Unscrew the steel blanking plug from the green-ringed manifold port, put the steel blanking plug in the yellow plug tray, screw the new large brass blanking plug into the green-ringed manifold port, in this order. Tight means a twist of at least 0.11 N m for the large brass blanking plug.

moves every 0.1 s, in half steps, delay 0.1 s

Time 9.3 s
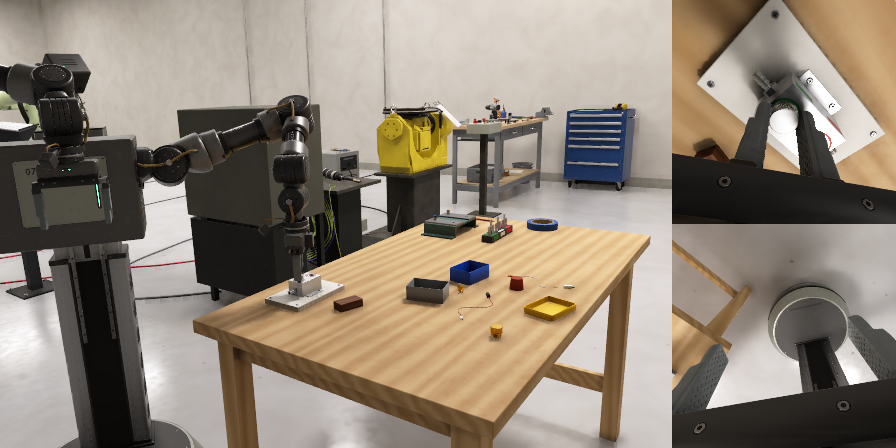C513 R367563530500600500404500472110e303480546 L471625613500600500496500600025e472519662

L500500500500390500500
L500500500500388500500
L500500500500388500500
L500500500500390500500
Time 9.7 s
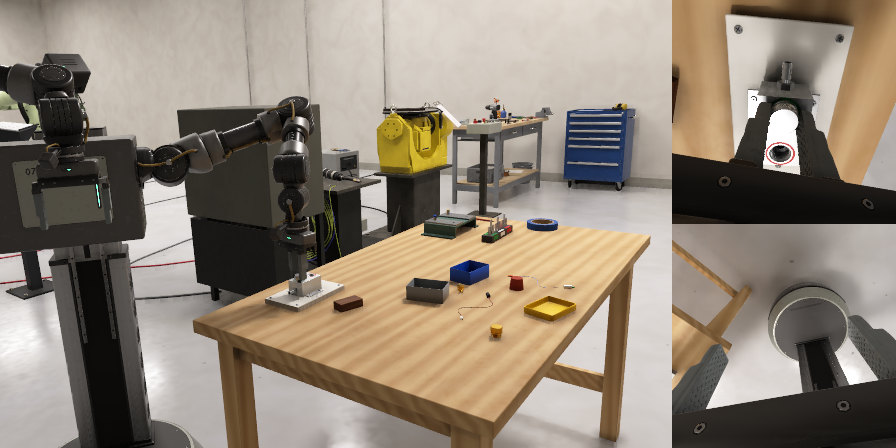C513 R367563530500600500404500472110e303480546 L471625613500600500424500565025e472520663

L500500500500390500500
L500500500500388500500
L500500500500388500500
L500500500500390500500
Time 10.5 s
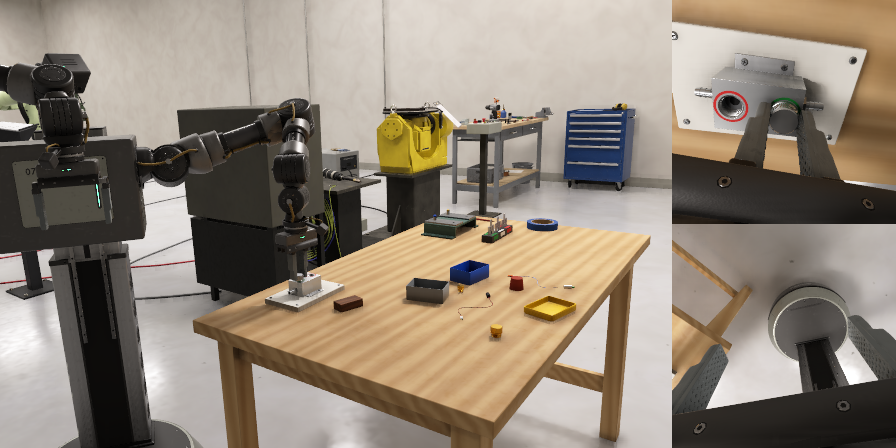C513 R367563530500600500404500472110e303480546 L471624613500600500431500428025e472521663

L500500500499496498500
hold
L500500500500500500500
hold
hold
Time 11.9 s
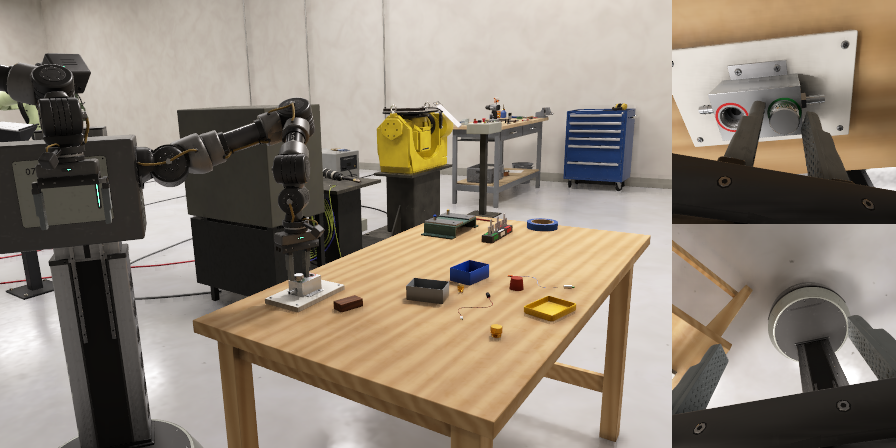C513 R367563530500600500404500472110e303480546 L471625613500600500411500454035e472521664

L500500500500612500500
L500500500500612500500
L500500500499612498500
L500500500499610498500
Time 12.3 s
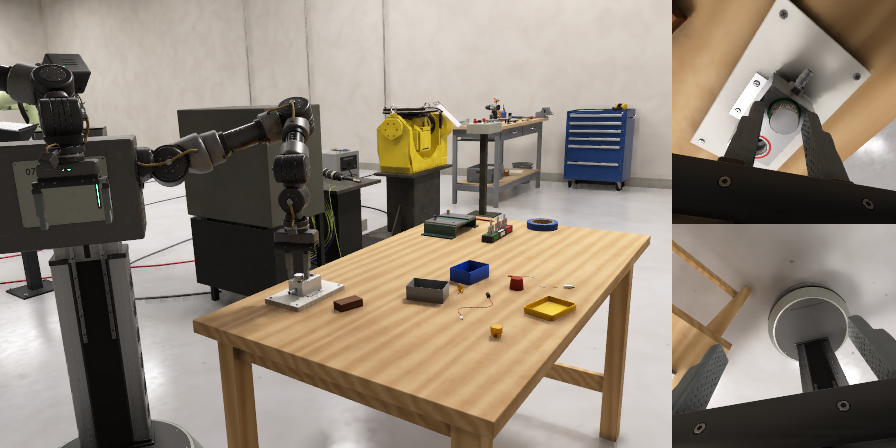C513 R367563530500600500404500472110e303480546 L471624613500600500406500535035e472520663

L498500501500610500500
L498498501502612499500
L500498500502612499500
L499500498500612500500
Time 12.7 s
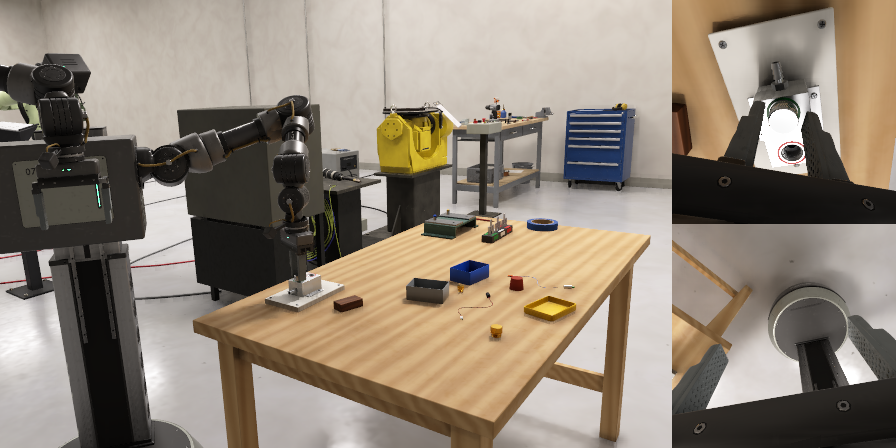C513 R367563530500600500404500472110e303480546 L471624613500600500463500593035e471519663

L499500498500610500500
L500500500500612500500
L500500500500612500500
L500500500500612500500
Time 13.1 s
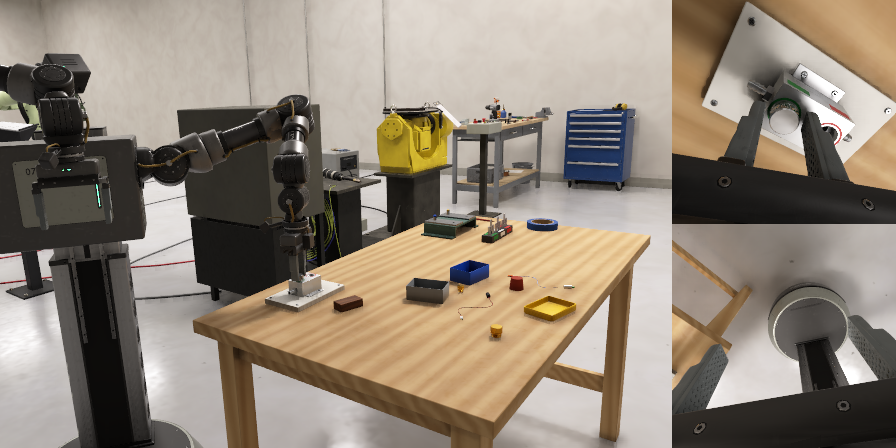C513 R367563530500600500404500472110e303480546 L471625613500600500543500590035e472519662

L500498500499612498500
L500498500499612498500
L498500501500610500500
L498500501500612500500
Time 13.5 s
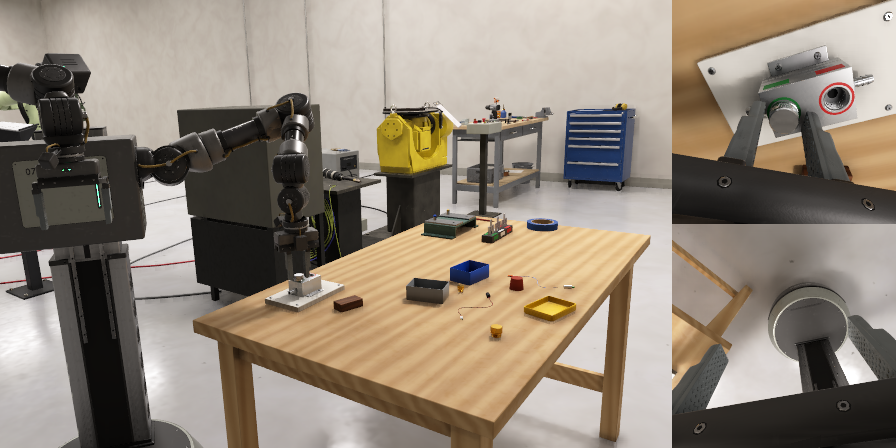C513 R367563530500600500404500472110e303480546 L471624613500600500596500529035e471518662

L500500500500612500500
L500500500500612500500
L500500500500610500500
L500498500500612500500
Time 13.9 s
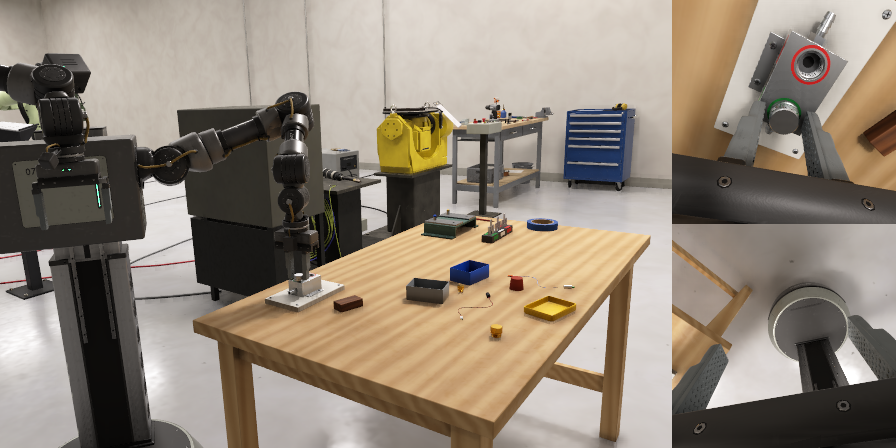C513 R367563530500600500404500472110e303480546 L471625613500600500586500448035e471517661

L500498500500612500500
L500500500500604500500
L497500500500564500500
L497500500500524500500
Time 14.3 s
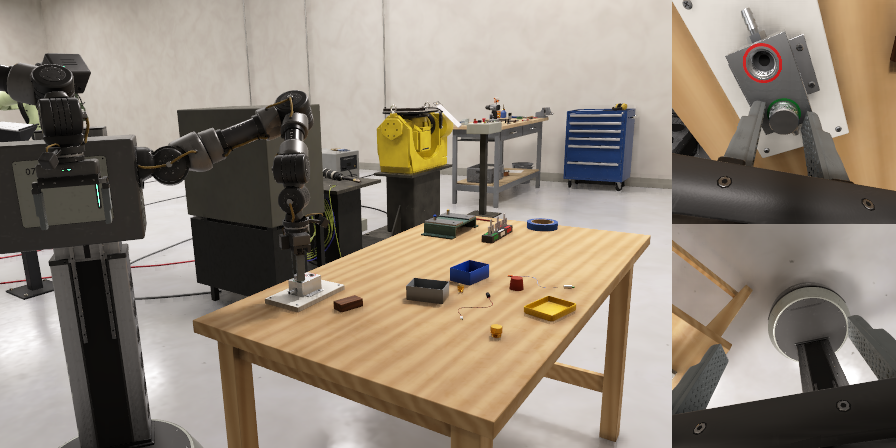C513 R367563530500600500404500472110e303480546 L471625613500600500525500403035e471516661

hold
L500500500500498500465
hold
hold
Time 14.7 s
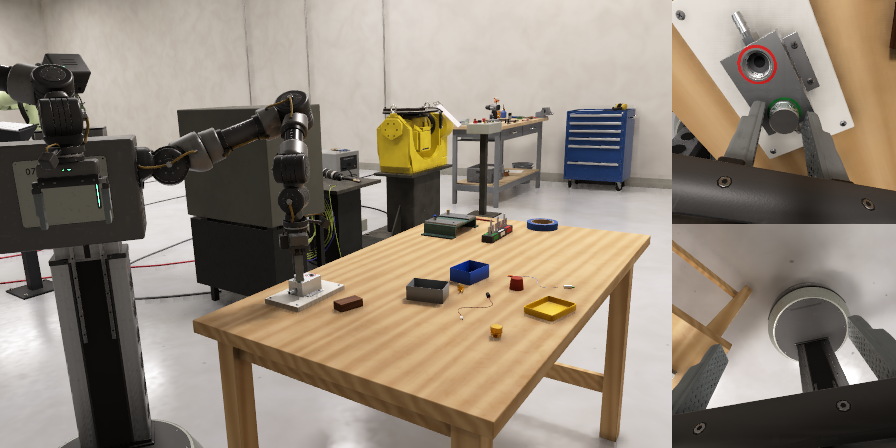C513 R367563530500600500404500472110e303480546 L471625613500600500521500402035e471516660

hold
L500500500500494500500
L500498500500454500500
L500498500500412500500
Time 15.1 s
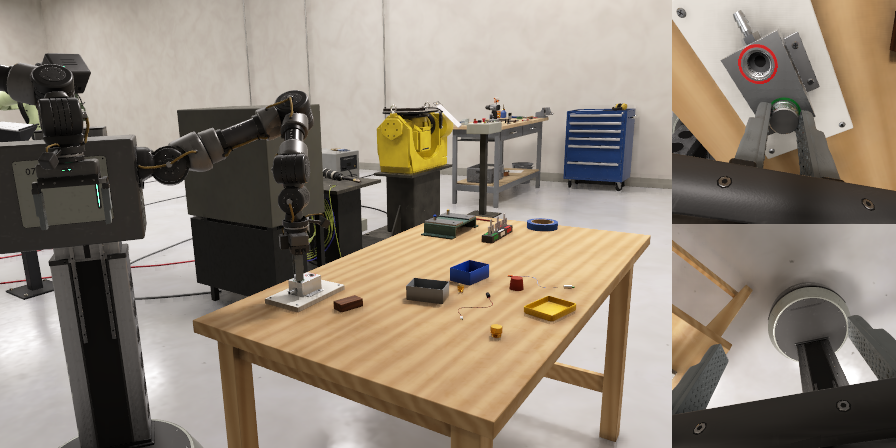C513 R367563530500600500404500472110e303480546 L471625613500600500528500404025e471516660

L500498500500394500500
L500498500500388500500
L500498500500390500500
L500498500500388500500
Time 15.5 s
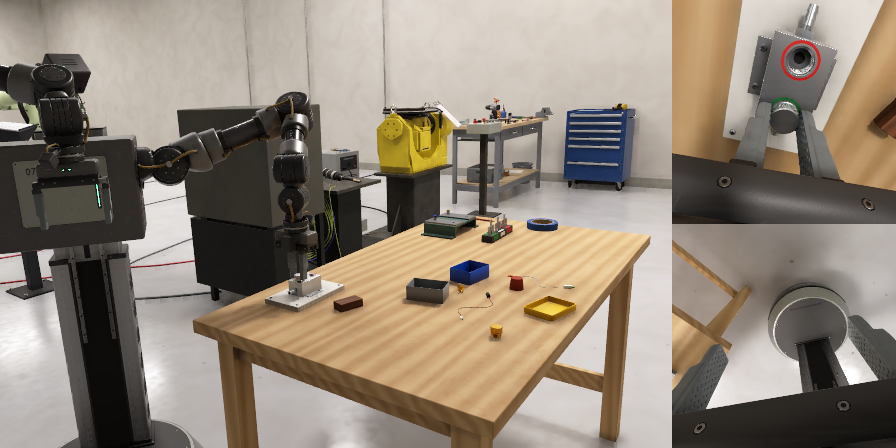C513 R367563530500600500404500472110e303480546 L471624613500600500582500442025e471517661

L500498500500388500500
L498498501500390500500
L498498501500388500500
L498498501500388500500
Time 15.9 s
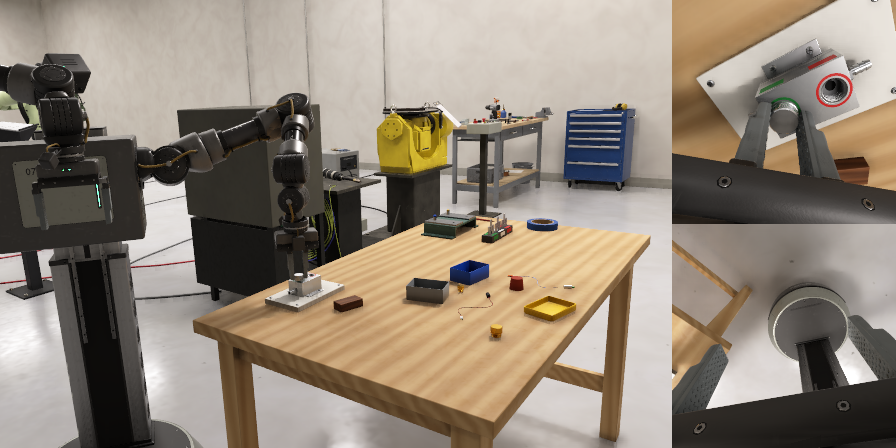C513 R367563530500600500404500472110e303480546 L471624613500600500598500522025e471518662

L498498501498388501500
L498498501498388501500
L498498501500388500500
L500498500500390500500
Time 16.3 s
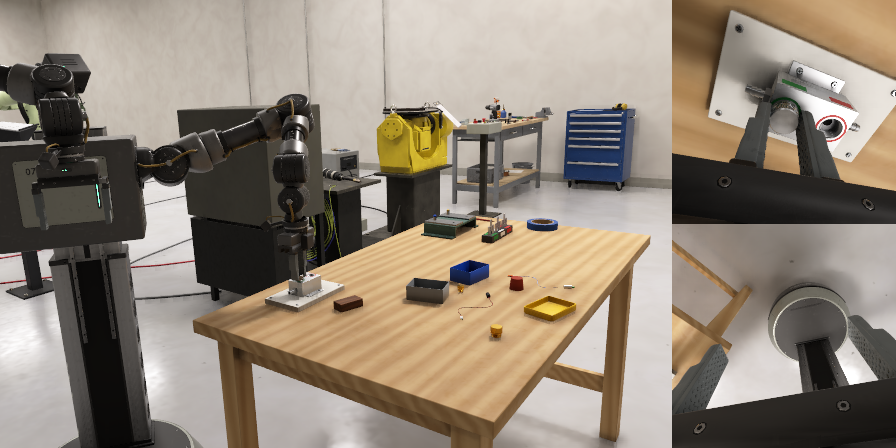C513 R367563530500600500404500472110e303480546 L471624613500600500541500591025e471518662

L500498500498388501500
L500498500500388500500
L500498500500388500500
L500498500498388501500
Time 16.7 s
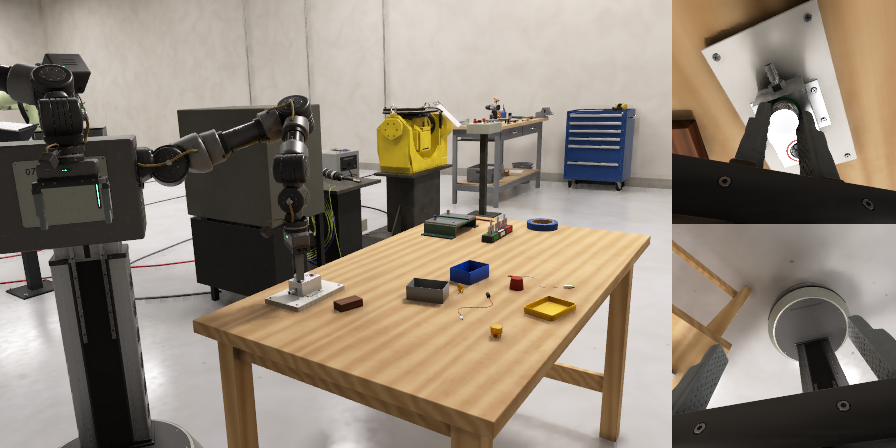C513 R367563530500600500404500472110e303480546 L471624613500600500470500595025e472519662

L500498500500388500500
L500498500500388500500
L500498500500388500500
L500498500500390500500
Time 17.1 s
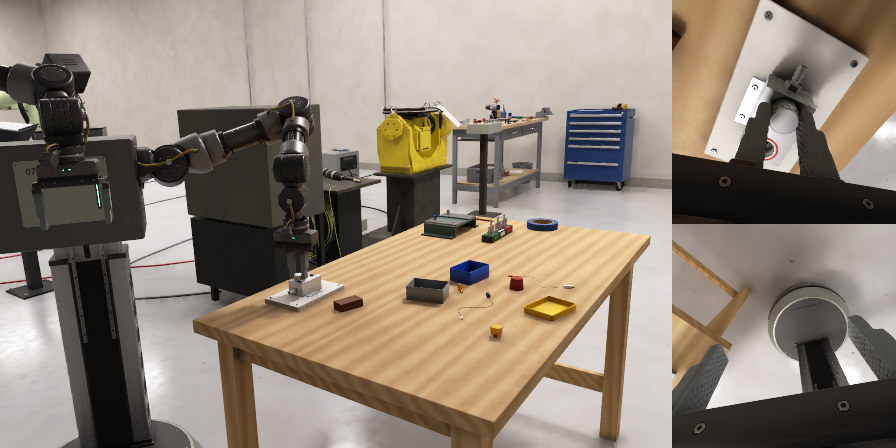C513 R367563530500600500404500472110e303480546 L471624613500600500405500532025e472520663

L500498500500390500500
L500498500500388500500
L500498500500388500500
L500498500500398500500
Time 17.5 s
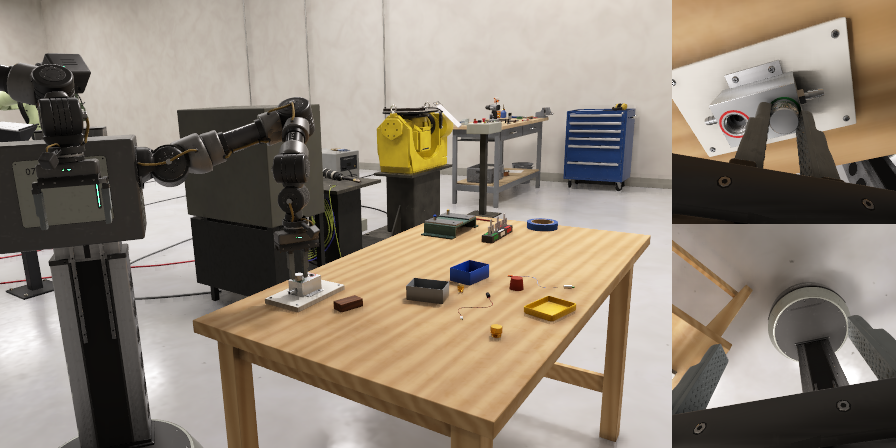C513 R367563530500600500404500472110e303480546 L471624613500600500412500452025e472521663

L500498500500434500500
hold
hold
hold
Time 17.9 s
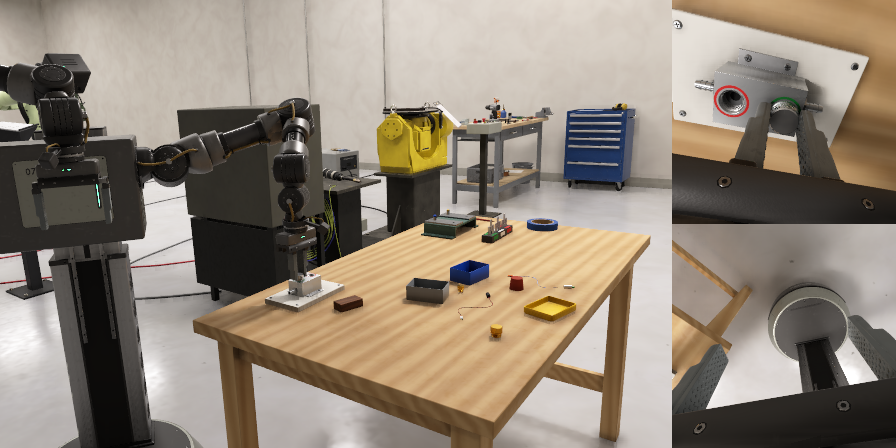C513 R367563530500600500404500472110e303480546 L471624613500600500438500422025e472521664

L500500500500500500510
hold
hold
hold
L497498500500526500500
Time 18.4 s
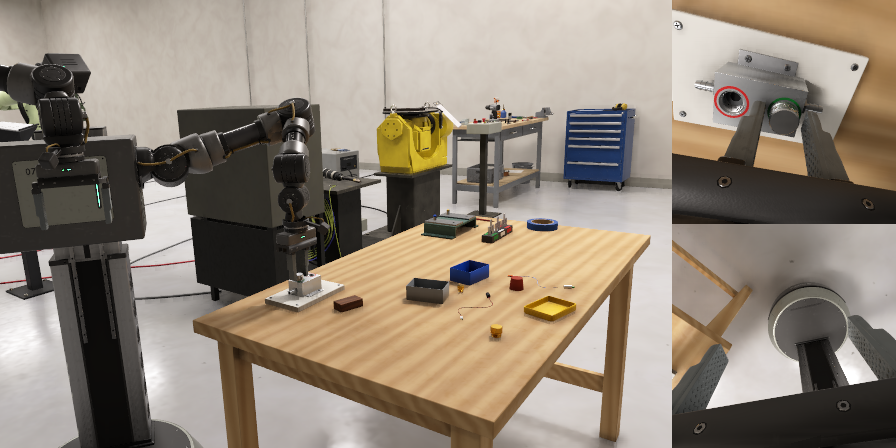C513 R367563530500600500404500472110e303480546 L471624613500600500438500422035e472521664

L497498500500570500500
L500500500500600500500
L500500500500608500500
L500500500500612500500
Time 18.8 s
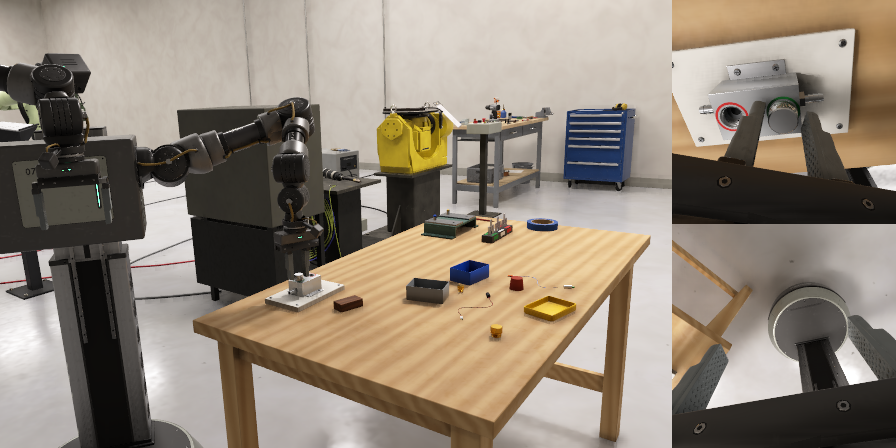C513 R367563530500600500404500472110e303480546 L471624613500600500411500455035e472521663

L500498500500612500500
L500498500499610498500
L500500500499610498500
L498500501500612500500
